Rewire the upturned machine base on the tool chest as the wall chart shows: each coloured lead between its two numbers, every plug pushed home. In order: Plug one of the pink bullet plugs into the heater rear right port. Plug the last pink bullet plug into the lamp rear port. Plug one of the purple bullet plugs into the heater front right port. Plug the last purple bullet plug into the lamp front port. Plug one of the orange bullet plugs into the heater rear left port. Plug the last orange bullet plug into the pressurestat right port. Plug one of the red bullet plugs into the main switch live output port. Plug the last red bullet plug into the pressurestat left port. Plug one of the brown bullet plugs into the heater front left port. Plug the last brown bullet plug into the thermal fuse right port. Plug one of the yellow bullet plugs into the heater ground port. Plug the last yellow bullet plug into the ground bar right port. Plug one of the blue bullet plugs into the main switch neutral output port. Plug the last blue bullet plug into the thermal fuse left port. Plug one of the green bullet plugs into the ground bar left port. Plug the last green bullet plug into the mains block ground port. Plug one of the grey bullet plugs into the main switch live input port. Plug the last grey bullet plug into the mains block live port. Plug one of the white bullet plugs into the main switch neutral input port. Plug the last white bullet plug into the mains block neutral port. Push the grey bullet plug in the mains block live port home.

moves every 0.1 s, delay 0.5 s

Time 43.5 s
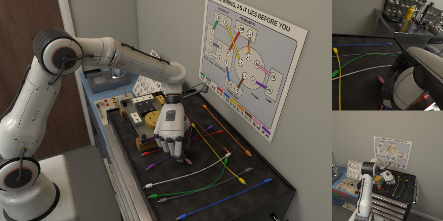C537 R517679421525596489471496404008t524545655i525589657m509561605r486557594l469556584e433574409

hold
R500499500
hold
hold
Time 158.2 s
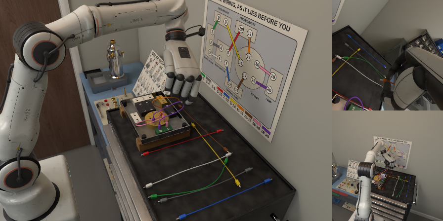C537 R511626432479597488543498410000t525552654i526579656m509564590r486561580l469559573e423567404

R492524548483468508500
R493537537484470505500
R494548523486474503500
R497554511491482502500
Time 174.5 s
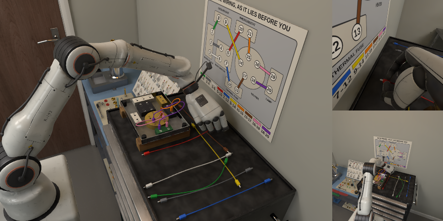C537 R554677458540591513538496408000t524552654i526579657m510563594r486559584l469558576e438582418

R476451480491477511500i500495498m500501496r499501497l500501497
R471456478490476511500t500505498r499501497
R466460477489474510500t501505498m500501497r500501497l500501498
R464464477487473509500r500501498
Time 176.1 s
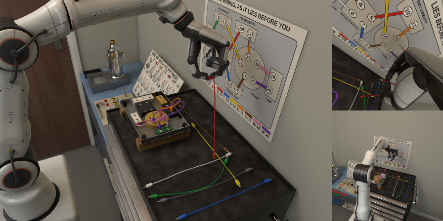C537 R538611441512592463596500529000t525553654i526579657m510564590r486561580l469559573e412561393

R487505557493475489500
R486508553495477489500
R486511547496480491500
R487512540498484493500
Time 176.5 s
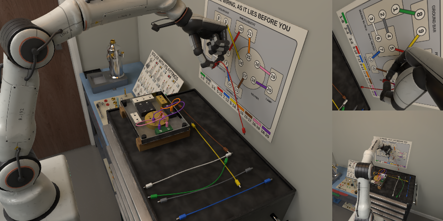C537 R543610465541579455574500567000t525553654i526579657m510564590r486561580l469559573e417564401

R489512533499487494500
R490511527500490495500
R492510522500493497500
R492509515500495498500t501504499i501496498m500500499
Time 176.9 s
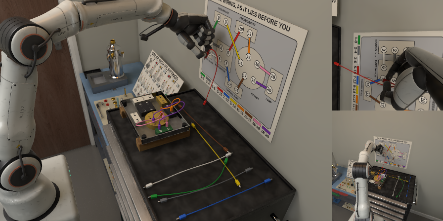C537 R539612489567565465546501589000t525553654i526579657m510564590r486561580l469559573e414565404

R488508503i501497498m499500500
R482509491t500502499i500498499m499499502r500499502l501499502
R474513483501499500500m500499504r500499503l501498503
R467518479t500503499m500499504r500499504
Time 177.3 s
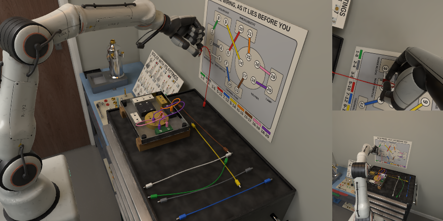C537 R536616503577559474532501595000t525553654i526579657m510564590r486561580l469559573e413565407

R461518476i501497498r500500502
R457518473500502501500t501504498i501496498r499500500
R454513472500508501500m500500499r500500498l501501499
R456506472499515502500t501505498i500495498m500501497r500501497l501501498
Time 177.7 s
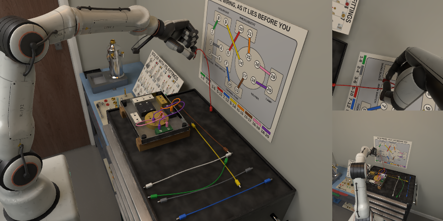C537 R529621505579557478527500596000t525552655i526579657m509563591r486560581l469559574e411564406

R456504473499522503500r500501497l500501498
R459507475500524503500m500501497r500501497l500501498
R466522480500522503500
R476537485499518502500
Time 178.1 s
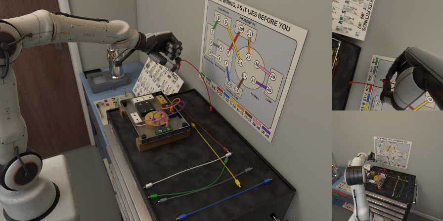C537 R512629494579557478528499596000t525553654i526579657m509563594r485560584l469557576e401560394

R485547490498511501500
R491548493
R495540495
R496531496
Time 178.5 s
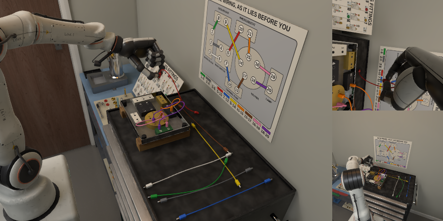C537 R495632483569559459551498586000t525553654i526579657m509564591r486560581l469559573e395558389

R497516498
hold
Rt501504498i501496498
R500499498t501502499i501497499m500500501r500500501l501500501
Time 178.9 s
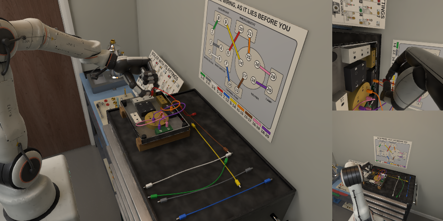C537 R486652478561560448565500576000t525553654i526579657m509564590r486561580l469559573e397560397

Ri500498499m500499504r500499503l501499503
R500500499t500503499i500497498m500499505r500499504
R500505499t500505498i500495497m500499502r500500501
R500511499m500501498r499501498l500500499
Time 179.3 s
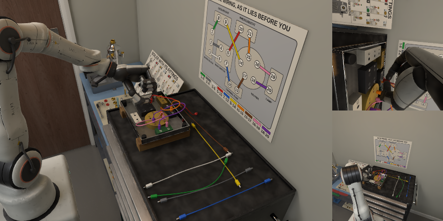C537 R485659478561560448565500576000t525553654i526579657m509564590r486561580l469559573e398561401

R500511499t501505498i501495498m500501497r499501497l500501498
R500507499m500501497r500501497l500501498
R500503499r500501498l500501498
R500502499
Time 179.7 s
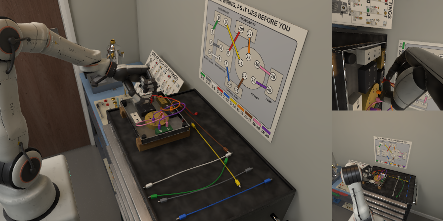C537 R485659478561560448565500576000t525552654i526579657m509563594r486560583l469558575e398561401

R498501499
R497501499
R496501499t501506498i501494497m500500499
R497501499t501507497i501493496
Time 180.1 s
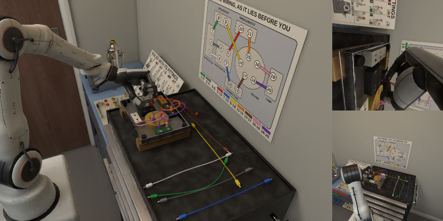C537 R485663478561560448565500576000t525553654i526579657m509564590r486561580l469559573e399561403

R498501499t501508497i501492496
R499502499t502509496i502491495
Ri502490495
R499501498t502510495
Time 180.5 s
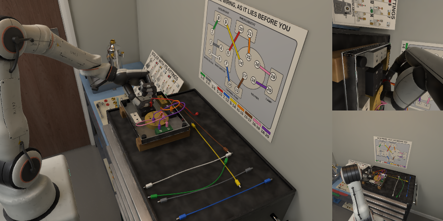C537 R485664478561560448565500576000t525553654i526579657m509564590r486561580l468560572e399562403

hold
hold
hold
hold
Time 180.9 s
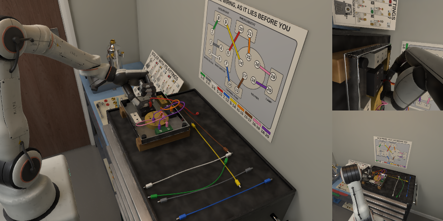C537 R484664478561560448565500576000t525553654i526579657m509564589r486561580l468560572e399562404

hold
hold
hold
hold
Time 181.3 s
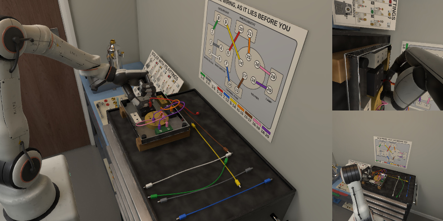C537 R484664478561560448565500576000t525553654i526579657m509564589r486561580l468560572e399562404

R499502498t502512494i503487493
R499503498t503518490i504482489m500500501
R500504498t503519490i504480488
R500504498t502515493i502485492
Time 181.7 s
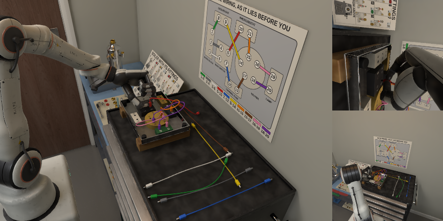C537 R484664478561560448565500576000t525553654i526579657m509564589r486561580l468560572e399562404

Rt501505498i501494498m500500499
Rt501499500i501500500
Rt501498500i501501500
Rt501498500i501502500
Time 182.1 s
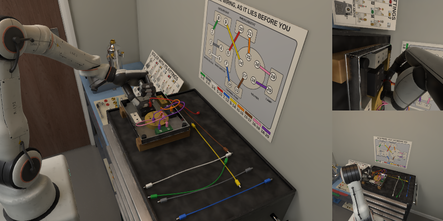C537 R484665478561560448565500576000t525554654i526579657m509564589r486561580l468560572e399562404

Rt500497500i500503500
Rt500497500i500503500
Rt500498500i500503500
Ri499502499m500499505r500498503l501498503
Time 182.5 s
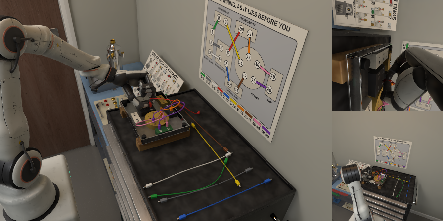C537 R484665478561560448565500576000t525553654i526580657m509564589r486561580l468560572e399562404

Rm500499508r500496505
R500498499t499500501m500501510r500496506l501497508
R503491496m500500509r500499508l501499505
R507485493m500500503r500500506
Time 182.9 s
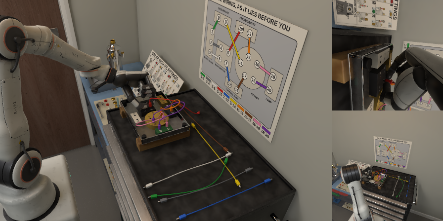C537 R484666478561560448565500576003t525550654i527583657m509564589r486561580l468560572e399562405

R505488494m500500503r500500506l500500502
Rm500500503r500500503l500500502
Rr500500503l500500502
Rt500503500i500497500m499499504l501499504
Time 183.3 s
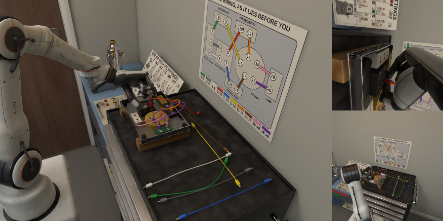C537 R484666478561560448565500576003t525549654i526585657m509563596r486557585l469557576e399562404

Rt500505500i500495500l501499503
hold
Rt500504500i500495500
Rt500503500i501495500
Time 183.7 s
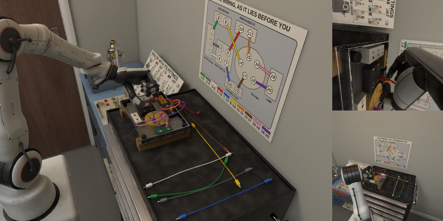C537 R486662476561560448565500576003t524549655i526585657m509563603r486557592l469556581e399561401

Rt500499500i500498500
Rt501505496i501494496m500500498r500500498l500500499
Rt502513493i502486492m500500495r500500496l501500496
R501500498t503519490i504482489r500500496l501501496
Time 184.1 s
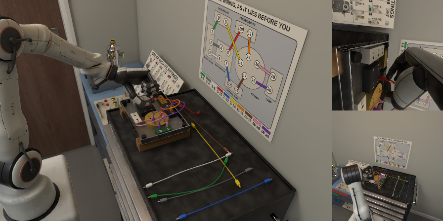C537 R486662477561560448565500576000t524554655i526581657m509562605r486557594l470555584e399561401

R500502499t502516492i503485491m500500495r500500496l501501496
R500506499t502511495i502489494m500500496r500500496l501501496
R501508498t502507497i501492496m500500496r500500496
R501510497t503504499i501495498m500500496r500501497l500501497
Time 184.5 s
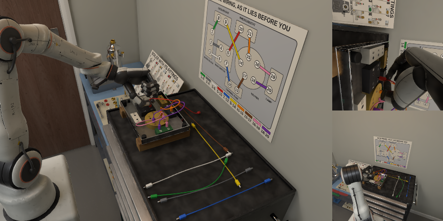C537 R486662477561560448565500576000t524555654i526579656m509562604r486557593l469555584e399561401

R500510498t502501500i500498499m500501498r499502498l500501499
R498509499t502500501i500499500m500500501r499501501l500500501
R497509498t503500501m500500503r500500502l500499503
R497508496
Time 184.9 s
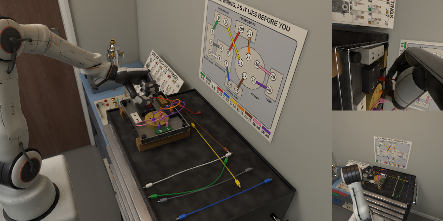C537 R486662477561560448565500576000t523559652i527576655m509562598r486557587l470557578e399561402

R499507496t506501501i501496499m500500502r500500501
R500507497
R500505497t506503500i501494498l501500500
R499503497
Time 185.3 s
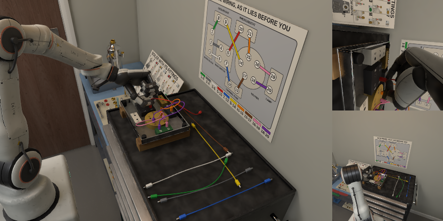C537 R486663477561560449565500576000t520558652i526577656m509562596r486558586l469557577e399561403

R499503497t506504499i501493497m500500499r500501499l501500499
hold
Rt505506498i501492496
hold
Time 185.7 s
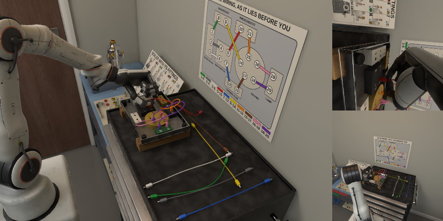C537 R486663477561561449565500576000t519558652i527578656m509562598r486558588l469557579e399561403

Rt506507498i502491496m500501499r500500499l500501499
hold
Rt506508497i502490495m500501498r500501498
hold
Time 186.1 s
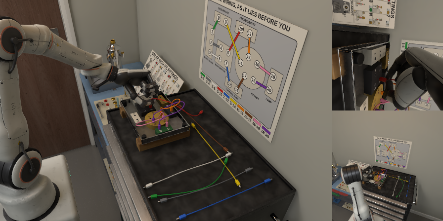C537 R486663477561560448565500576000t520558652i526577656m509562598r486558587l470557579e399561402

Rt506509496i502489494l501500499
hold
Rt506511495i502488493m500500499r499500498l500500498
hold
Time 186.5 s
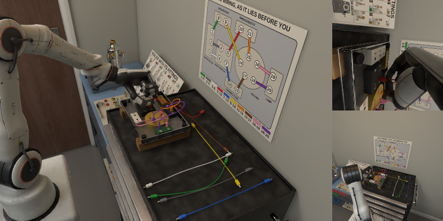C537 R486663477561560448565500576000t520559653i527577656m509563597r486558586l469557578e399561402

Rt506511495i502487493m500500498
hold
Rt506512494i503486492m500500498r500501499l501501499
hold
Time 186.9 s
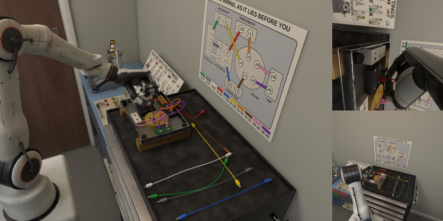C537 R486663477561560448565500576000t520559653i527577656m509563595r486559585l470558577e399561402

Rt506513493i503485491r500501499
hold
Rt506514493i502484491m500501499r500501499l500500499
hold
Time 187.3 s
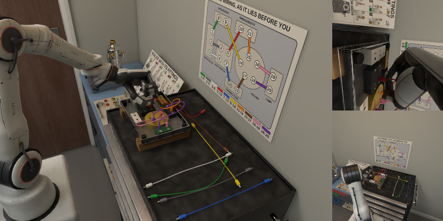C537 R486663477561560448565500576000t520559652i526576656m509563593r485559583l469558575e399561402

Rt506515493i503483490m500501498r500501498l500500499
hold
Rt506516492i501482489l501501499
hold
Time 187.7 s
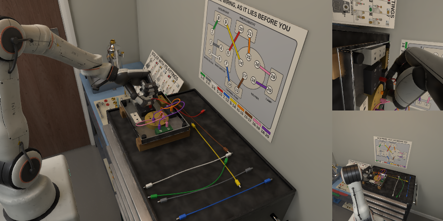C537 R486663477561560448565500576000t520560652i526576656m509563592r486560582l469559575e399561402

hold
hold
Rt507515492m500500499r500500499
Rt506508496i502489494m500500503r500499502l501499502
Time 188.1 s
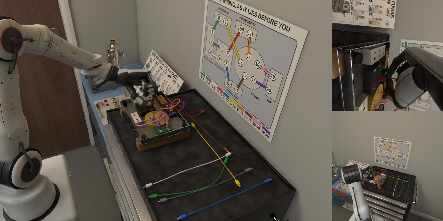C537 R486663477561560448565500576000t521561652i529576656m509564590r486561581l469559573e399561402

Rt505496500i500501498m500499505r500495505l501498504
Rt504488503i499508501m499498513r500498507l501497510
Rt504487503i499510501r500498511
Rt505489503i498509502l500499506
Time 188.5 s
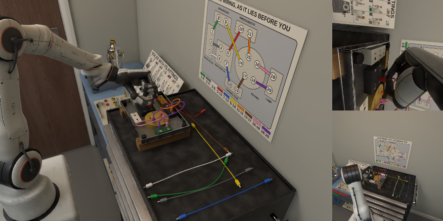C537 R486663477561560448565500576000t520561652i526576656m509564590r486561580l469560573e399561402

Ri499503500m500500503
R500499499t501500500i500499500m500500503l500499502
R500498499t499499500i500501500
R499494500
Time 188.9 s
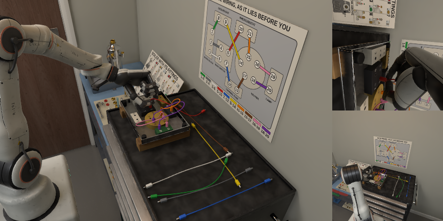C537 R486664476561560448565500576000t522553653i526581656m509562599r486557587l470556580e399561402

R498489500
R497482501501500501500
R498476502502501502500
R505467502503504503500
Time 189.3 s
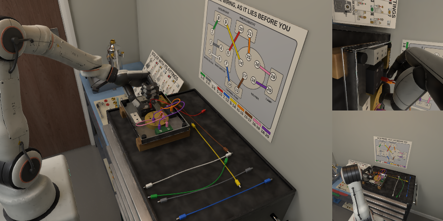C537 R486664476561560448565500576006t525547655i525586657m509561605r486557593l470556584e399561403

R514456502505508505500
R521448502509514508500
R527443502513520510500
R534447503516524511500
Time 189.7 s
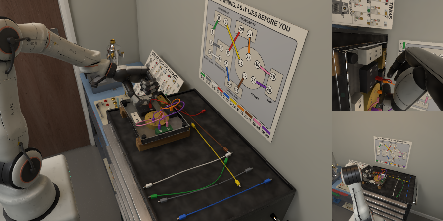C537 R485658477560561449565500576008t524546655i525588657m509562606r486557594l470555585e398561400

R542457503519526510500
R552473504522529508500
R558489504524531506500
R557512504525531503500
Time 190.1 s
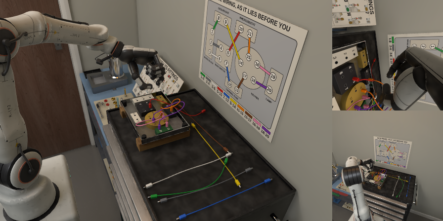C537 R491639479546572447576499565008t524546655i525588657m509562606r486557594l470555585e398560397

R548531503525530500500
R537543502525530496500
R528550501524530493500
R520553500521526491500
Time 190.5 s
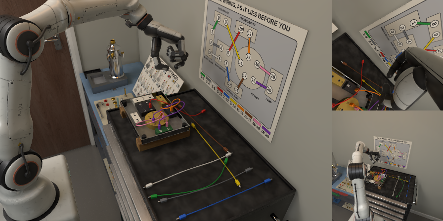C537 R509625482512591461596499527008t524546655i525588657m509562606r486557594l470555585e408564406

R516555500519524490500
R512556501517522489500
R507556500513519489500
R502552500509514492500
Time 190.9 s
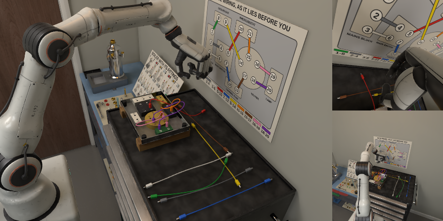C537 R528640485500600495598499479008t524546655i525588657m509562606r486557594l470555585e423571414

R499542500505507495500
R498525500503503497500
R498510499
hold
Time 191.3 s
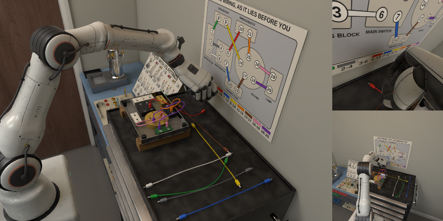C537 R536664487515597520584498446008t524546655i525588657m509562606r486557594l470555585e426574416

hold
R506504506500502500500t500502500i500499500
R513510513500503500500t500502499i500498499m500500499l501500499
R511513511t501504498i501496498m500500497r500501497l501501497
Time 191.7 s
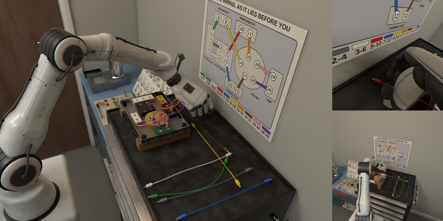C537 R537680488524594525577497437008t524546655i525588657m509562606r486557594l470555585e429578420

R505510504t500501500i500499500m500501500r499500500l501500500
R501506500500500499500t500502499i500498499m500500499r500500499l500500499
R500505499t500504499i500496499m500500496r500500496l500500497
R500504499t500498501i500500501m500500501r500500501l500500501
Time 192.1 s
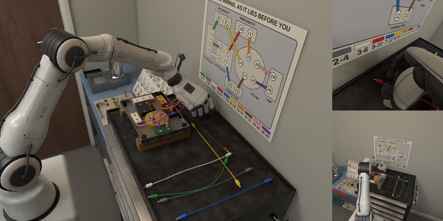C537 R539681490524594524576497435007t524546655i525587657m509562606r486557594l470555585e430579422

Rt500498502i500501501m500500503
Rt499496503m500500503r500500503
Rt500502502i500496501m500500502r500500501
Rt500503501
